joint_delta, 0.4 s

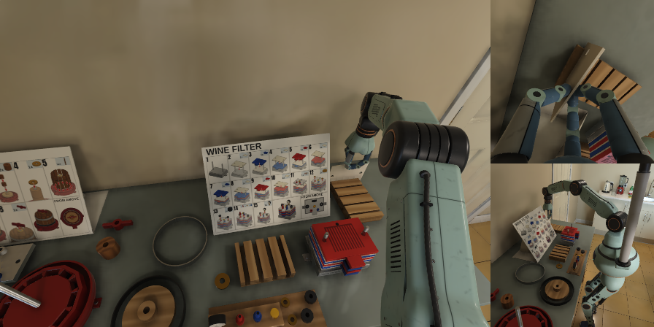R joints 26 55 51 3 69 153, 599 -289 962, -1 0 -100, -100 -1 1, 0, tips 0 -10 146, 6 4 145, -5 4 145. Torso joints 304. Base. Head -9 44. Camera 52 197 1561, 71 -11 -69, -15 -99 0

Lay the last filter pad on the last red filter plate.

R500493495500512500516t500520488i478486483m523485481
